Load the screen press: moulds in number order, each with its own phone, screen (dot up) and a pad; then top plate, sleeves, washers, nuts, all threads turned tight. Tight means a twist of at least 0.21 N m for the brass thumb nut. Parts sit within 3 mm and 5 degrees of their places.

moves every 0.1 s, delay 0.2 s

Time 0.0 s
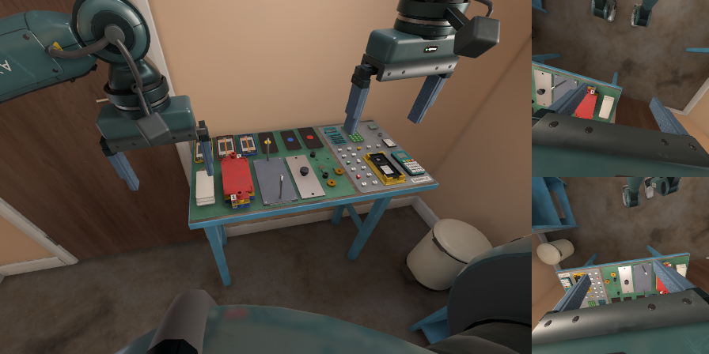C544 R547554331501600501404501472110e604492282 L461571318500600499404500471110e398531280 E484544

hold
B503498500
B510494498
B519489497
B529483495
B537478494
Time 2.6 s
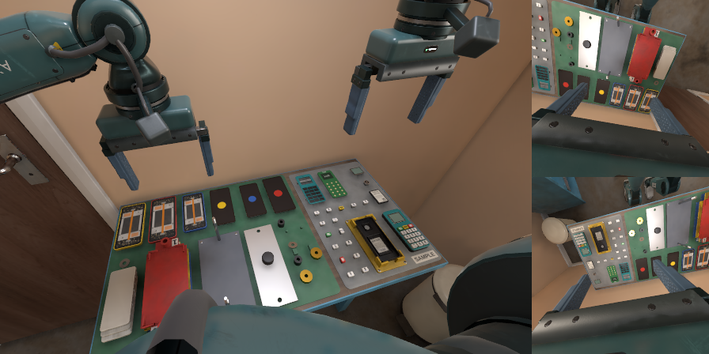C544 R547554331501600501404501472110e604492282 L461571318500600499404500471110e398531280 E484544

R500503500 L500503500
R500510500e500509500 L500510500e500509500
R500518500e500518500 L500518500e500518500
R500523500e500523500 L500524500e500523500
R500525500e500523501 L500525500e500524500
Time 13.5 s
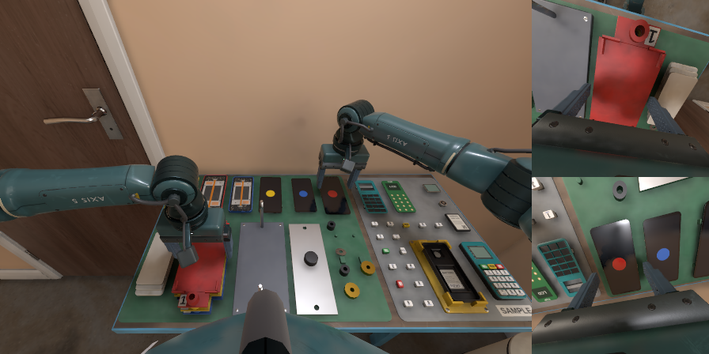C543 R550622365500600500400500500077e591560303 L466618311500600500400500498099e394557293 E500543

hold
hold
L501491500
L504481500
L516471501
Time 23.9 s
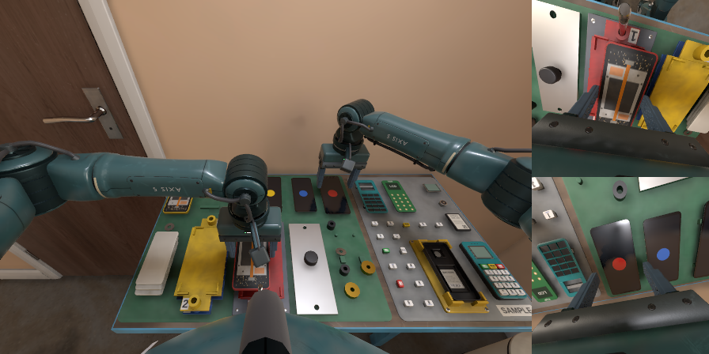C543 R550621365500600500400500500077e590560303 L494618312499600500400499498073e420558307 E500543

L500503500
hold
hold
R501504499 L500501500
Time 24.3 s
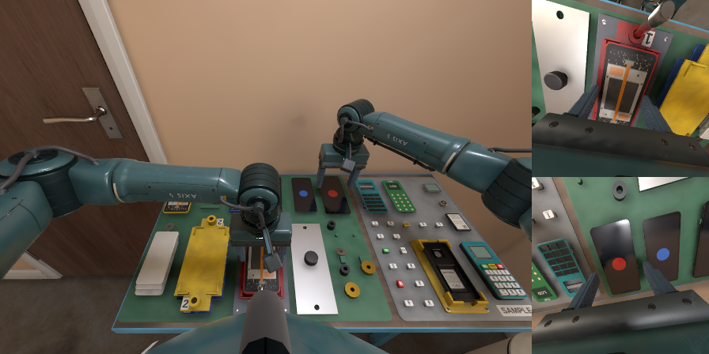C543 R550621365500600500400500500077e591560303 L497621312500600500400500498073e423560307 E500543

R501509498 L500503500
R501514498 L500505500
R501515498 L500506500
R501513499 L500505500
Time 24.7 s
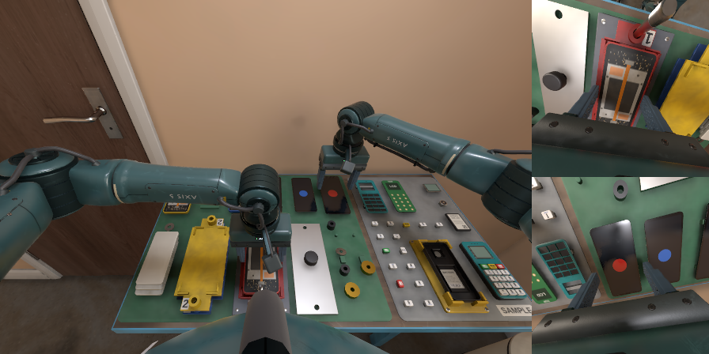C543 R550623365500600500400500500077e591561302 L497622312500600500400500498073e423560307 E500543

R500508500 L500503500
R500504500
hold
hold
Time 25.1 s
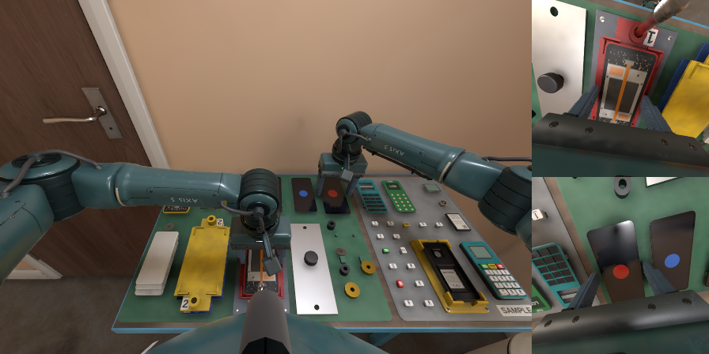C543 R550628364500600500400500500077e590563302 L497624312500600500400500498073e423561307 E500543

R500500500500500500486 L500500500500500500510
L500500500500500500508
hold
hold
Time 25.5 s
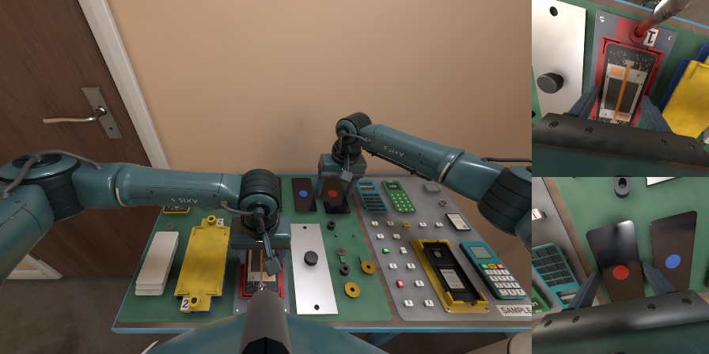C543 R550629364500600500400500500077e590563302 L497624312500600500400500498074e423562307 E500543

hold
R500500500500500500494
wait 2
R499491499 L500492500
R498483496 L498482500500500500484
R493477486 L488472500
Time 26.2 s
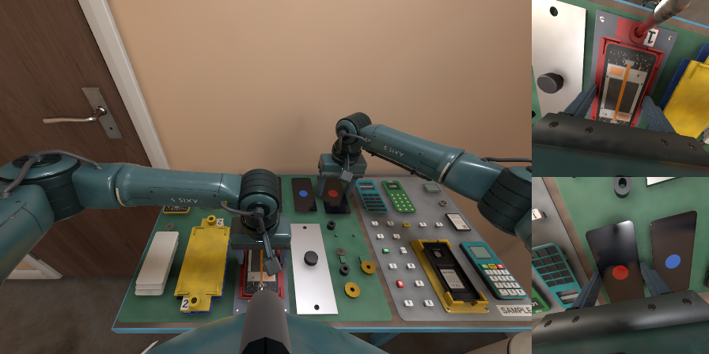C543 R550628364500600500400500500068e590563302 L497624312500600500400500498081e423562307 E500543

R487477473 L477468501
R481485461499499500500 L462479501
R477495454 L451493501
R475501450499500499500 L446502502
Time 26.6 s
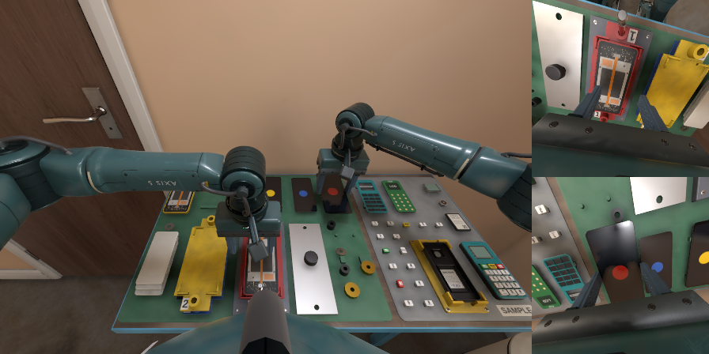C543 R546619356500600501400500500068e595560301 L490612312500600501400500499065e417556306 E500543

R475501449 L444506502
R476501450 L445508501
R475502451 L446508501
R471502453 L446508501
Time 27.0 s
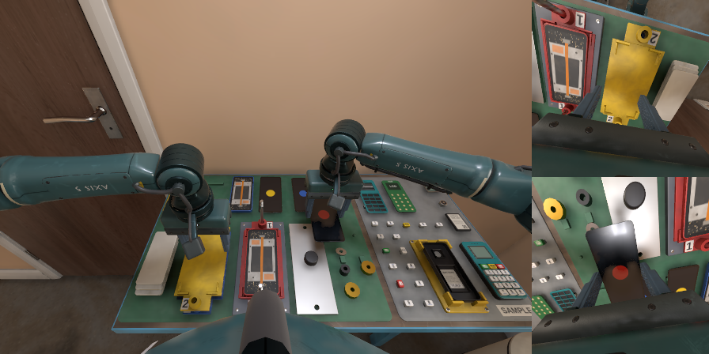C543 R535618335500600501400500500068e599562297 L466613313501600500400501498065e396554295 E500543

R466501458 L450507501
R458501469 L461506501
R452501481 L475504501
R451502492 L488502501
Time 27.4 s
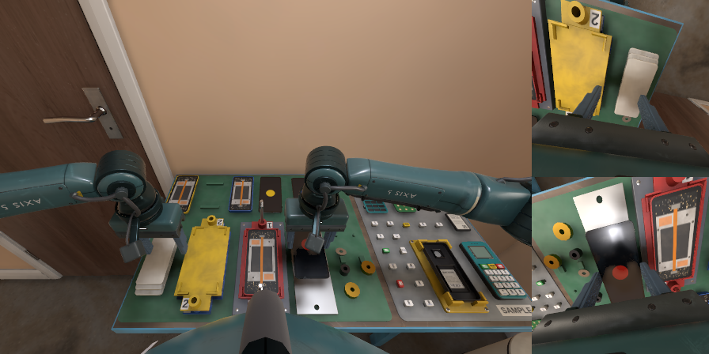C543 R521619316500600500400500500068e596565298 L444616313501600500400501498065e380552279 E500543

R454502498500500500500
R468505500 L500500500
R484508500
R495507500
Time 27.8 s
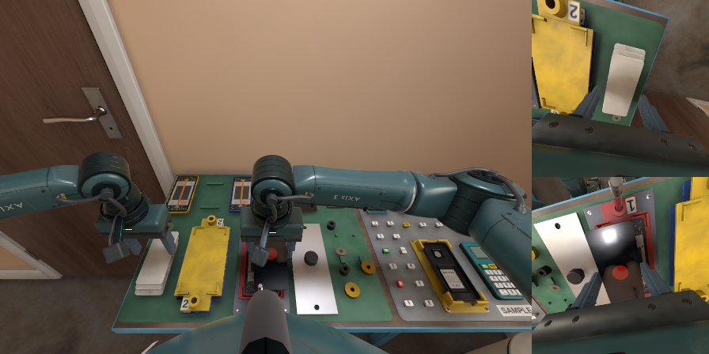C543 R501620312500600500400500500068e577568305 L439617313500600500400500498065e377552273 E500543

hold
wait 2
R499499500
R498499500 L500501500
R498502500 L500508500
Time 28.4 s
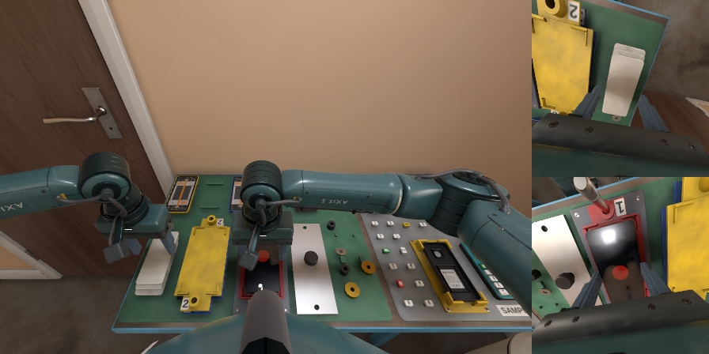C543 R498622312500600500400500500068e573569306 L439617313500600500400500498065e377552273 E500543

R499506500 L500514500
R500506500 L500515501
L500512500
R500501500 L500507500
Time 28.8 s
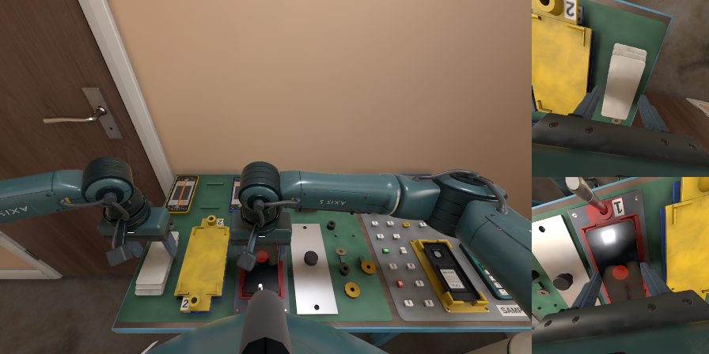C543 R498623312500600500400500500068e572570306 L439620313500600500400500498065e377553274 E500543

hold
hold
R500500500500500500510 L500500500500500500487
R500500500500500500509
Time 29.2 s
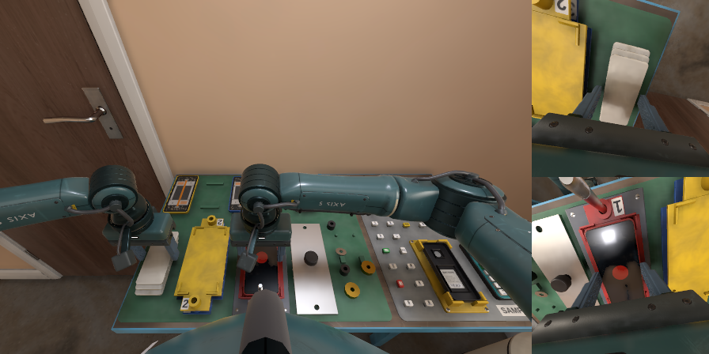C543 R498624312500600500400500500068e572570306 L439624313500600500400500498065e377554274 E500543

hold
hold
hold
hold
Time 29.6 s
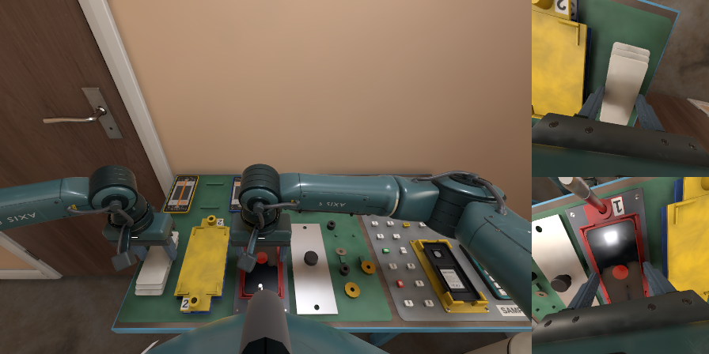C543 R498624312500600500400500500077e572570306 L439624313500600500400500498055e377554274 E500543

R501493500
R501487503500500500496
R502486514
R503489527 L500498500
R504496538499501500500 L502492500
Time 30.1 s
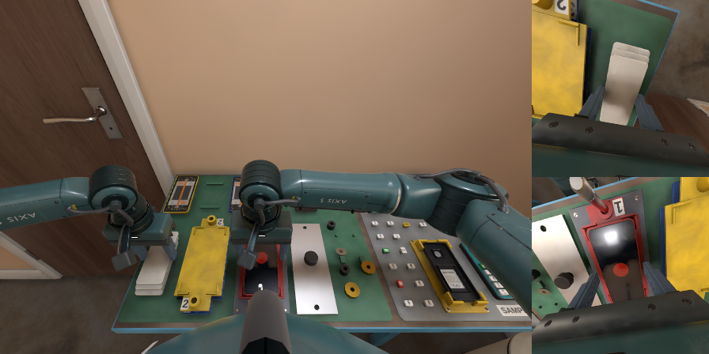C543 R498621313500600500400500500075e573569306 L439624313500600500400500498055e377554274 E500543

R504501546 L506485500e501492504
R505503549 L519485500
R505503549501501500500 L534488499
R505503550 L547494498
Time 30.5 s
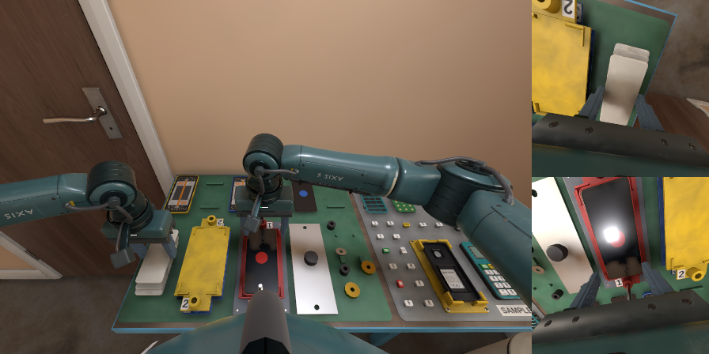C543 R500619328500600499400500501073e572565308 L440620313500600500400500498055e378553274 E500543

R505504550 L553497498
R505504548501500501500 L554499499
R504503544501501501500 L555499499
R503502532 L555500498
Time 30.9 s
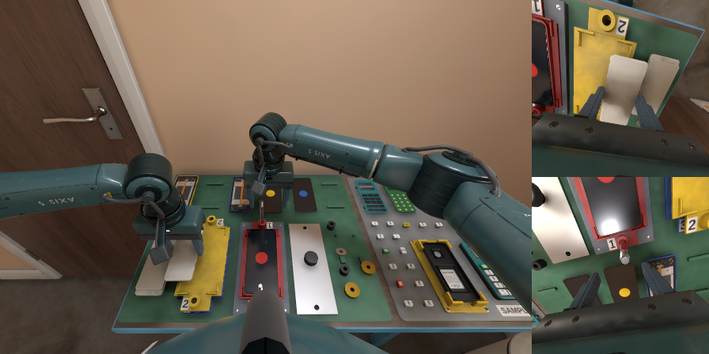C543 R502621350500600499400500502073e565562309 L459617313500600500400500498055e389555288 E500543

R501501521 L555500498e549503528
R500500510 L551499498
R500500503 L545500498
L530504499
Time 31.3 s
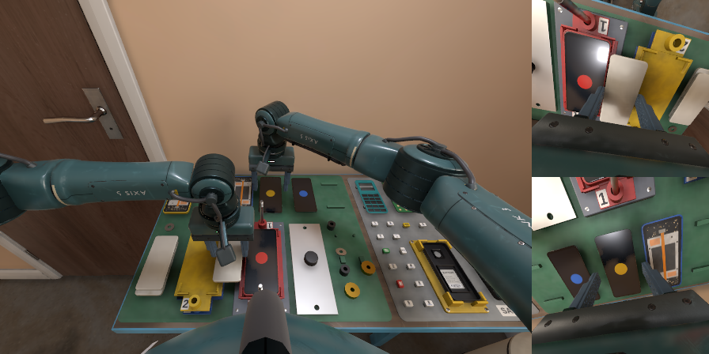C543 R504622364500600499400500503073e556560310 L483617312500600500400500498055e409558302 E500543

L515508500
L505507500
L501502500
hold
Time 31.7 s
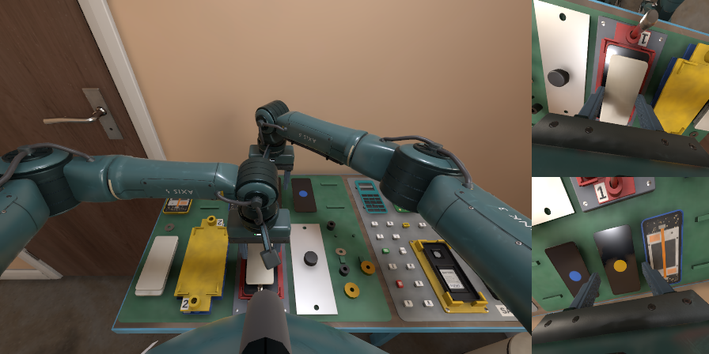C543 R504622365500600500400500503073e555560310 L496619312500600500400500498055e422559307 E500543

hold
hold
L500501500
L500502500
L500505500
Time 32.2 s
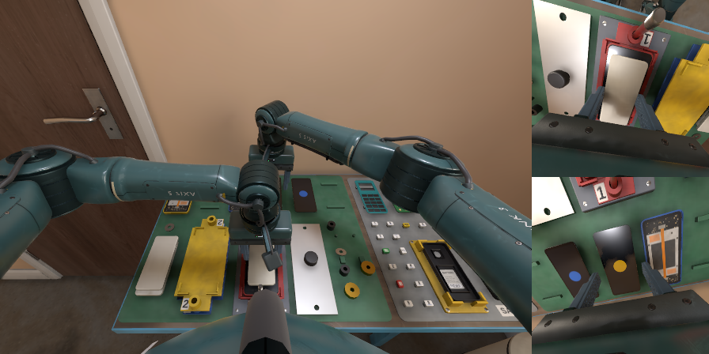C543 R504622365500600500400500503073e555560310 L497620312500600500400500498055e422560307 E500543

L500506500
L500505500
L500503500
hold
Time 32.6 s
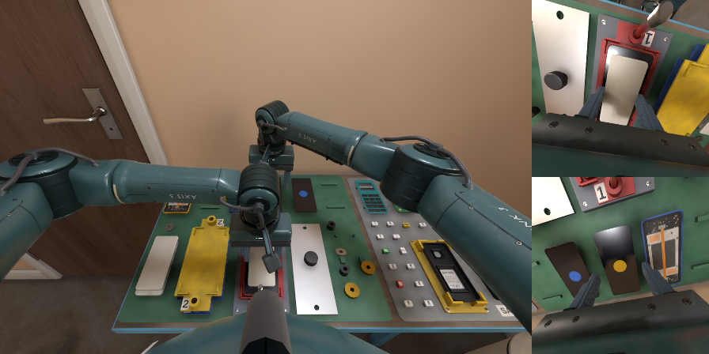C543 R504622365500600500400500503073e555560310 L497622312500600500400500498055e423561307 E500543

L500500499500499500510
hold
L500500500500500500500
hold
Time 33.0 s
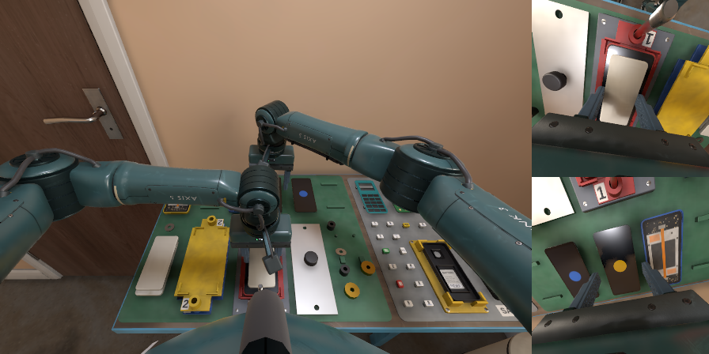C543 R504622365500600500400500503073e555560310 L497622312500600500400500498059e423561307 E500543

hold
hold
L499494500
L496487500500500500535
L486484500
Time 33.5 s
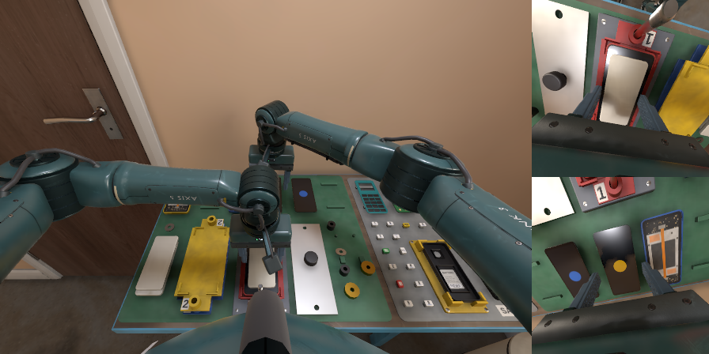C543 R504622365500600500400500503073e555560310 L497622312500600500400500498065e423561307 E500543

L473486500
L462491500
L455496500
L453498500
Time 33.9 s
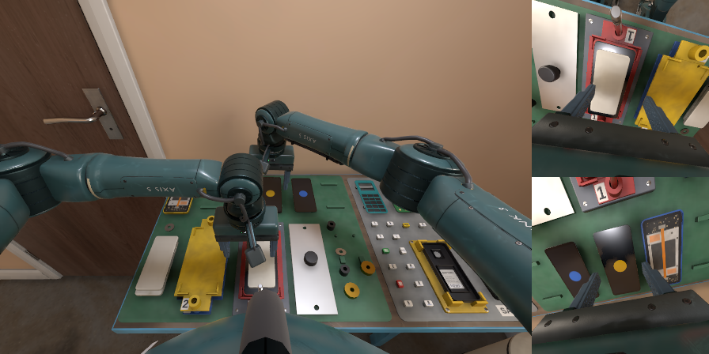C543 R504622365500600500400500503073e555560310 L489616312500600501400500498089e416558305 E500543

L456499500
L468499500
L480499500
L490500500
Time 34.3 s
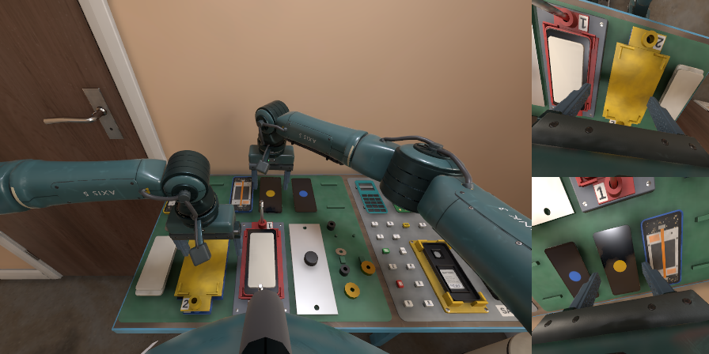C543 R504622365500600500400500503073e555560310 L469615312500600501400500498100e398555296 E500543

hold
hold
L501500500
hold
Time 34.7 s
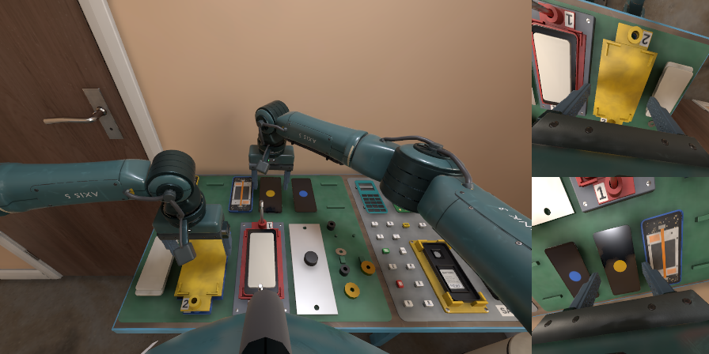C543 R504622365500600500400500503073e555560310 L466615311500600500400500498100e393554293 E500543

L500505500
L500510500
L500515500
L500517501500501500500
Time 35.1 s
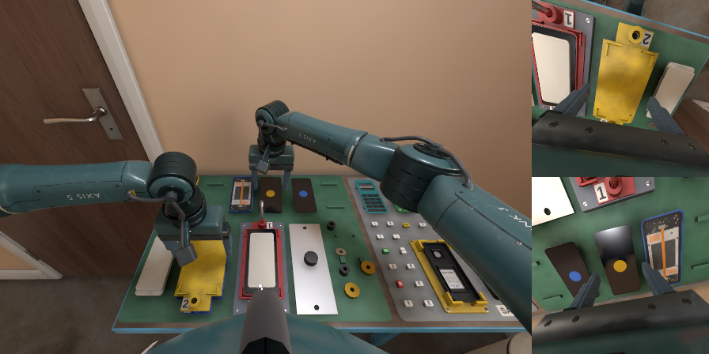C543 R504622365500600500400500503073e555560310 L466616311500600500400500498100e394555293 E500543

L500514500
L500509500500500500500
L500505500
hold
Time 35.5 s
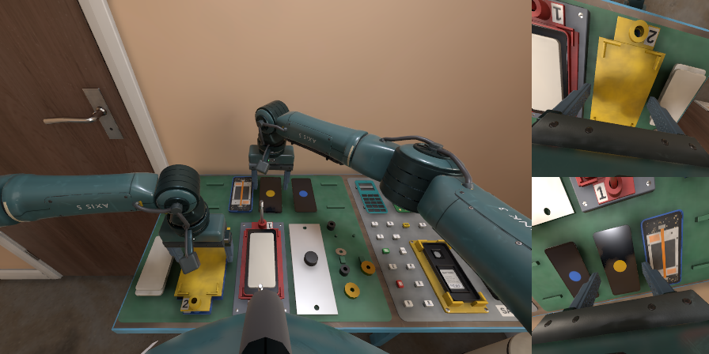C543 R504622365500600500400500503073e555560310 L466622311500600500400500499100e394558292 E500543

hold
L500500500500500500482
hold
hold
hold
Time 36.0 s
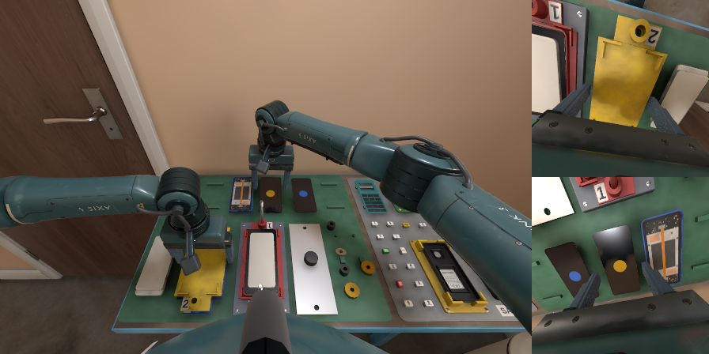C543 R504622365500600500400500503073e555560310 L466623311500600500400500498097e394558292 E500543

hold
hold
L500492500
L501483500
L507471500
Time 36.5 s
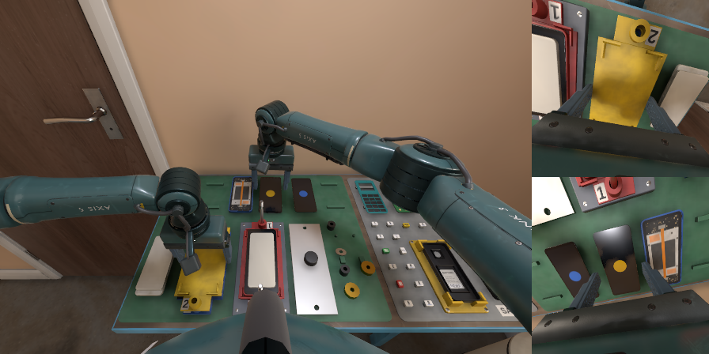C543 R504622365500600500400500503073e555560310 L466623311500600500400500498091e394558292 E500543

L514462500
L526462500
L537467500
L545474500
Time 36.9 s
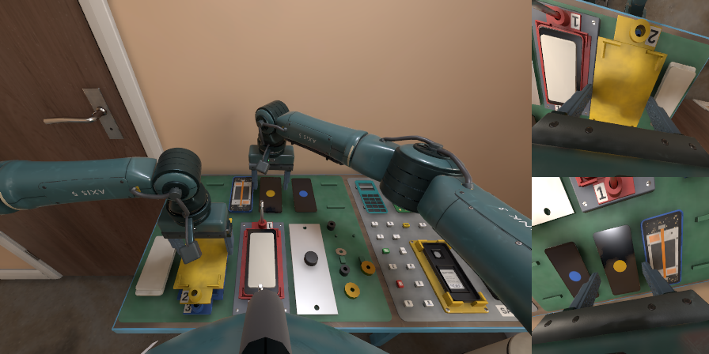C543 R504622365500600500400500503073e555560310 L469612311500600500400500498091e396554295 E500543

L547480500
L541485500
L533490500
L521499500
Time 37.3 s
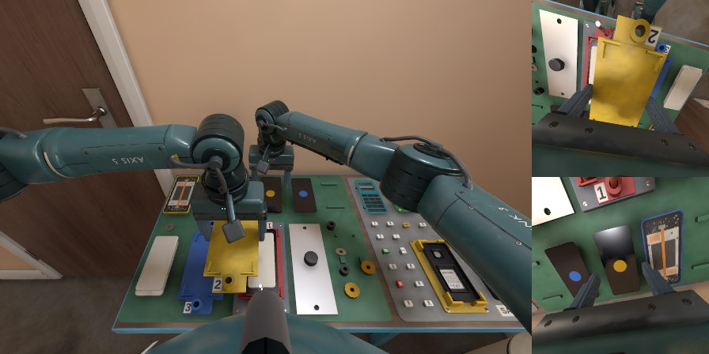C543 R504622365500600500400500503073e555560310 L487600312500600500400500498091e413549305 E500543

L510507501
L503507500
L500503500
hold
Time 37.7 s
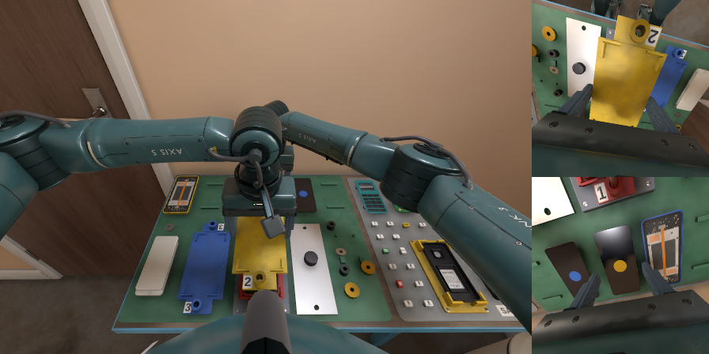C543 R504622365500600500400500503073e555560310 L497599312500600500400500498091e422549309 E500543

hold
L499501500
L499503499
L500507499
L500511500
